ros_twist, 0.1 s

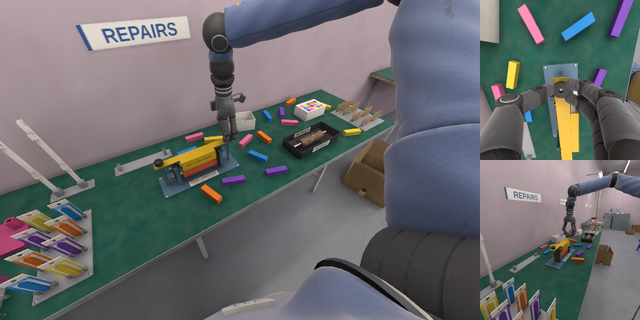R 714 -200 916, 0 0 -100, -100 -3 0, 19, tips 0 -22 176, 15 19 177, -15 20 177. Base. Camera 132 -35 1369, 66 -26 -71, -36 -93 0

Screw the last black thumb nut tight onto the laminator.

twist: {linear: {x: 0.005, y: 0.001, z: -0.008}, angular: {x: 0.02, y: 0.00, z: -1.83}}
gripper: {position: 0.004}
thumb: {thumb_x: 0.000, thumb_y: 0.000, thumb_z: 0.000}
index: {index_x: 0.000, index_y: 0.000, index_z: 0.000}
middle: {middle_x: 0.000, middle_y: 0.000, middle_z: 0.000}
cmd_vel: {linear: {x: 0.000, y: 0.000}, angular: {z: 0.00}}
